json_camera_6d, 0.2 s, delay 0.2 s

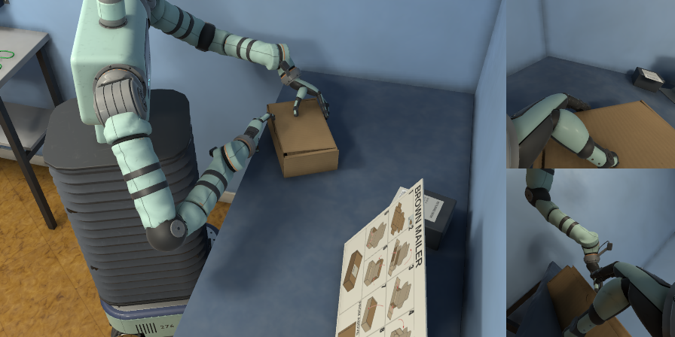R 29 -101 1656, 38 11 92, 35 -94 -4, 81, tips 13 -11 103, 18 88 105, 1 90 105. L 170 -159 1703, 1 99 -15, -98 -3 -21, 81, tips 16 5 103, 17 -88 105, 3 -88 105. Base. Camera 1173, -4 -71 -70
{"right": {"position": [0.029, -0.101, 1.656], "rotation": [-0.855, -0.333, 0.398, 0.348, -0.937, -0.035], "gripper": 0.081, "thumb": [0.013, -0.011, 0.103], "index": [0.018, 0.088, 0.105], "middle": [0.001, 0.090, 0.105]}, "left": {"position": [0.170, -0.159, 1.703], "rotation": [0.214, -0.144, -0.966, -0.977, -0.026, -0.212], "gripper": 0.081, "thumb": [0.016, 0.005, 0.103], "index": [0.017, -0.088, 0.105], "middle": [0.003, -0.088, 0.105]}, "base": [0.000, 0.000, 0.000]}

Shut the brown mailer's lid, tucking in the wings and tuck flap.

{"right": {"position": [0.019, -0.098, 1.636], "rotation": [-0.861, -0.329, 0.388, 0.358, -0.934, 0.001], "gripper": 0.081, "thumb": [0.012, -0.011, 0.103], "index": [0.018, 0.088, 0.105], "middle": [0.003, 0.091, 0.105]}, "left": {"position": [0.172, -0.154, 1.710], "rotation": [0.092, -0.138, -0.986, -0.991, 0.089, -0.105], "gripper": 0.081, "thumb": [0.002, 0.004, 0.102], "index": [0.018, -0.089, 0.105], "middle": [0.003, -0.089, 0.105]}, "base": [0.000, 0.000, 0.000]}
